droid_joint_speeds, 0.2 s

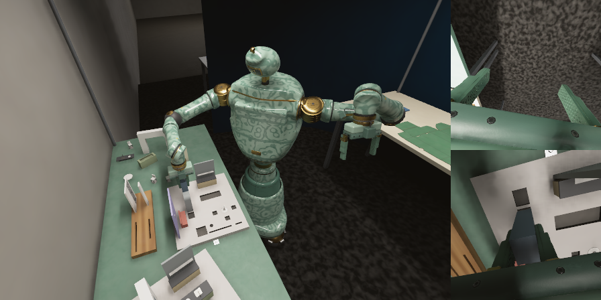R joints 80 40 -76 88 -140 112 144, 536 -233 112, 0 1 -100, -71 71 0, 29. L joints 66 97 -21 126 163 -149 129, 314 453 367, 20 16 -97, -60 80 0, 110. Torso joints 327. Base. Camera 1096 323 908, -69 -38 -62, -45 89 -5

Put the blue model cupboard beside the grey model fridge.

[-0.03, -0.01, 0.00, -0.02, 0.00, -0.03, 0.01, 0.83, 0.00, 0.00, 0.00, 0.00, 0.00, 0.00, 0.00, 0.00, 0.000, 0.000, 0.000, 0.00]
